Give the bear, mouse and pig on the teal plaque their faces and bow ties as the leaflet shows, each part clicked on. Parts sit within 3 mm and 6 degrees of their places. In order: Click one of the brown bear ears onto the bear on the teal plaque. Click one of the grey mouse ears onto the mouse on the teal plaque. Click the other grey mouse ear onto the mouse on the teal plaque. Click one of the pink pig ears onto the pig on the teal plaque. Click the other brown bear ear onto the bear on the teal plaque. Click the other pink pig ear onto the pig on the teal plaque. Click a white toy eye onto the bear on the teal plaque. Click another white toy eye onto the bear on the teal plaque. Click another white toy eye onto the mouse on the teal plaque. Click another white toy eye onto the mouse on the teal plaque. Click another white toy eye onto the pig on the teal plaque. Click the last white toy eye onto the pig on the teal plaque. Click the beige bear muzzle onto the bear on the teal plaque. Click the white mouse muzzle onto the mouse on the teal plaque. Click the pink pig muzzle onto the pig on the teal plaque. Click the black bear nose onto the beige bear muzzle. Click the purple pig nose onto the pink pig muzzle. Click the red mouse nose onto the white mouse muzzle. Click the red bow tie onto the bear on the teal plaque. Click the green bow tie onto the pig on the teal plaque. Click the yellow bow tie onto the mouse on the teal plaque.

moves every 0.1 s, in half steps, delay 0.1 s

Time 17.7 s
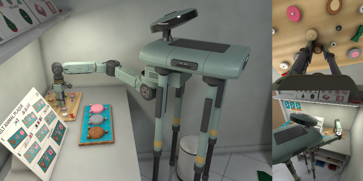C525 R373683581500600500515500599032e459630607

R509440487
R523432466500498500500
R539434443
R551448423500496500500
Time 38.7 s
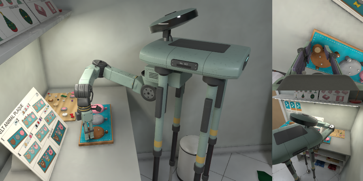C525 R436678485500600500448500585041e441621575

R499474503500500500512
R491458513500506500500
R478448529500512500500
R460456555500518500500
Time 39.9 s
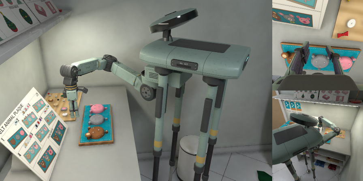C525 R409666523501600500481500598053e456620601

R435506590501524502500
R433508591500522500500
R435510590500522500500
R437514589503522501500
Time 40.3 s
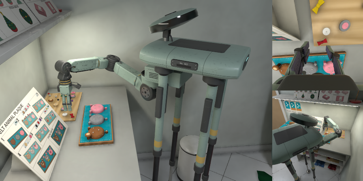C525 R394668543501600499498501600053e459622605

R439520584503522501500
R448528570501520502500
R459536556501516502500
R476534532501510502500
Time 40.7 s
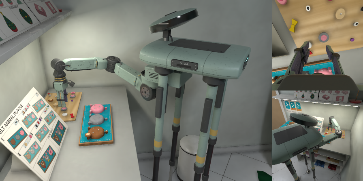C525 R383672559501600499513501599053e459625606

R488526512501506502500
R496514502
hold
hold
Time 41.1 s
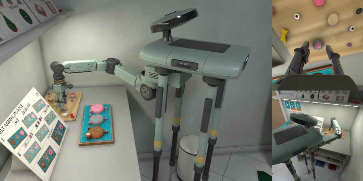C525 R380677564500600499518500598053e459627606

hold
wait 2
R501500497
hold
hold
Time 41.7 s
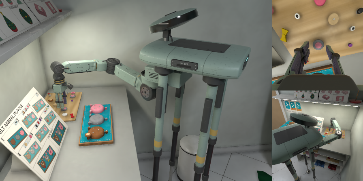C525 R380677563500600500518500598053e459627606

hold
R501510502
R502520504
R502526504
R502526504
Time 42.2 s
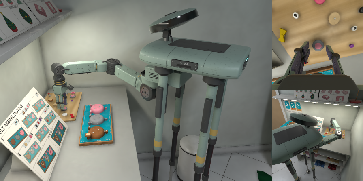C525 R380680564500600500518500598053e459628607

R501520502
R500514500
hold
R500502500
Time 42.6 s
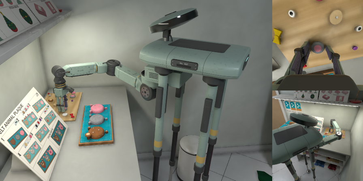C525 R380684564500600500518500598053e459631607

R500500500500502500479
hold
hold
hold
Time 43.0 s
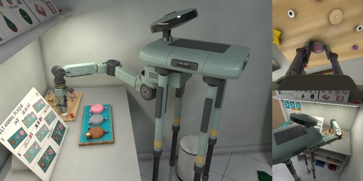C525 R380684564500600500519500598042e459631607

hold
hold
hold
hold
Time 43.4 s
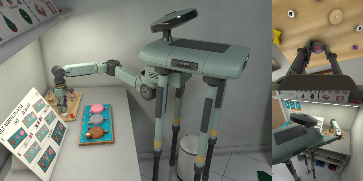C525 R380684564500600500519500598041e459631607

hold
hold
R500488500
R502474499
R506452495500498500500
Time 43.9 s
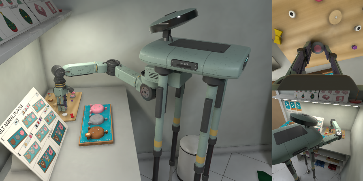C525 R380682564500600500519500598041e459630607

R514434488502496499500
R534430470502496499500
R557436449500494500500
R571456436500494500500
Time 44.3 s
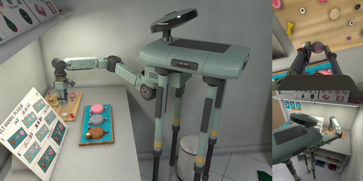C525 R386669559500600500516500599041e460623607

R579472430499494498500
R584486425499494498500
R585496424499494498500
R584500423499494498500
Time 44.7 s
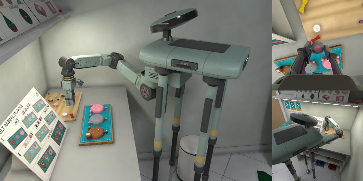C525 R403663544499600501512500599041e464619609

R584502423
R584506423498496496500
R582510426499494498500
R571516436499494498500
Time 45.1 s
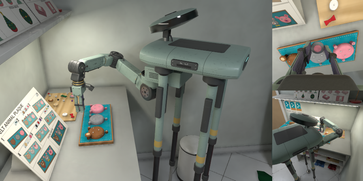C525 R423665526499600501507499600041e462616606

R560522446499496498500
R536524469
R517522485497498499500
R507514492
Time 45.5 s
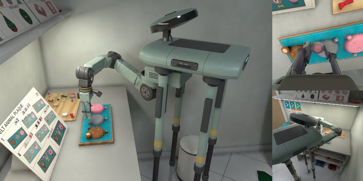C525 R432669518500600500505500600041e460616603

hold
hold
hold
hold
R498512501
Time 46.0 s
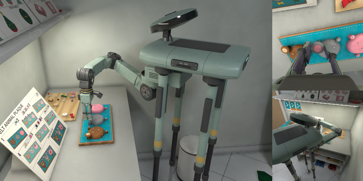C525 R432670517500600500505500600041e460617603

R498524501
R500526500
R500520500
R501514502
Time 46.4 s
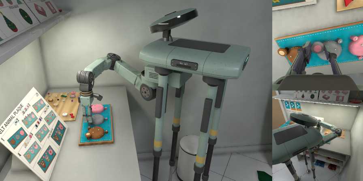C525 R432675517500600500505500600041e459619604

R501512502
R500512500
R500516500
R500518500
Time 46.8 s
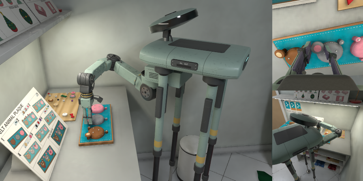C525 R432677517500600500505500600041e459620604

R500524500
R500524500
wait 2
R500510500
R500500500
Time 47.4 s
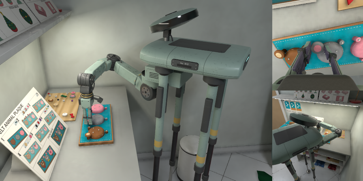C525 R432677517500600500505500600041e459620604

R500496500
hold
hold
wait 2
R500498500500500500510
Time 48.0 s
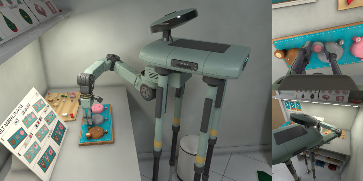C525 R432677517500600500505500600041e459620604

R500500500500500500509
hold
hold
hold
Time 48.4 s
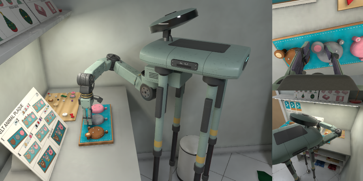C525 R432677517500600501505499600050e459620603

R500498500
R500488500
R499476503500500500503
R495462512500504500500
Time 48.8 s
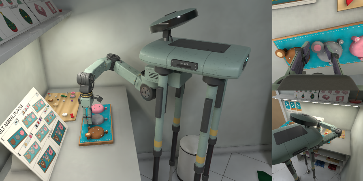C525 R432675517500600500505500600051e459619603

R486454527500508500500
R468460554500510500500
R455472580500514500500
R449486592499516498500e545504542
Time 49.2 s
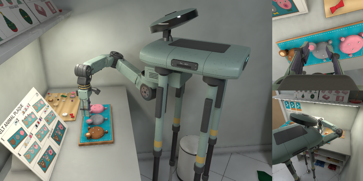C525 R427666526500600500511500599053e463616607

R447496595500516500500
R444502599501516502500
R446504598501516502500
R448504597502516499500
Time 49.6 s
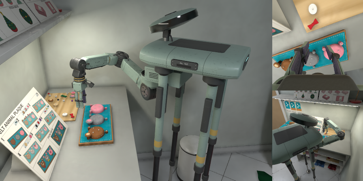C525 R414665550500600499525501597053e474619617

R445506601502516499500
R446506598501516502500
R444506599501516502500
R447506595503514501500
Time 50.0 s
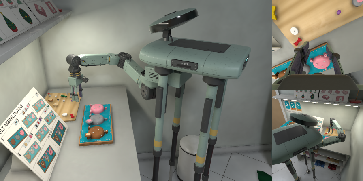C525 R404666569500600499535501594053e477621619

R445506596503516501500
R446506598501516502500
R447508595501516502500
R446514594503516501500
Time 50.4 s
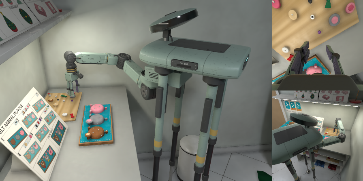C525 R392668590501600499546501589053e477623619

R449522586503514501500
R457530570501512502500
R468536552501510502500
R481532529504508503500
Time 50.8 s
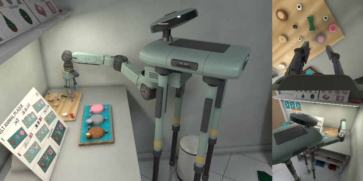C525 R382674609501600499555500583053e471627616

R492524511504504503500
R496512502
hold
R499500498500500500500
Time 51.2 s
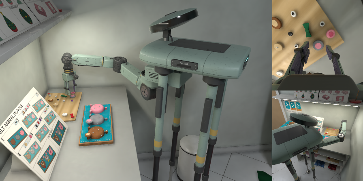C525 R381677611500600500557500582053e470628616

hold
R500502500
R502510499
R506520499
R507526501
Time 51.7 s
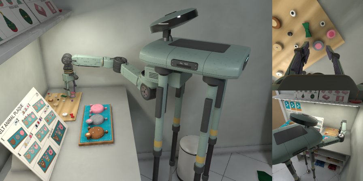C525 R381679611500600500557500582053e470628617

R504528500
R502520499
R502514499
R500506500
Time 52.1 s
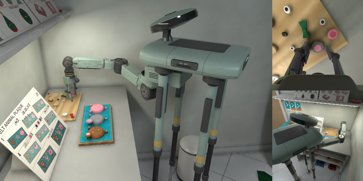C525 R382684611500600500557500582053e472631618

hold
R500500500
R500500500500500500479
hold
hold
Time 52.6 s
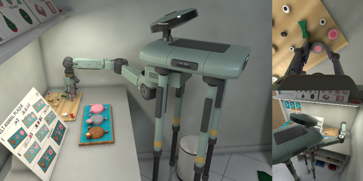C525 R382684611500600500557500582053e472631618

hold
hold
hold
hold
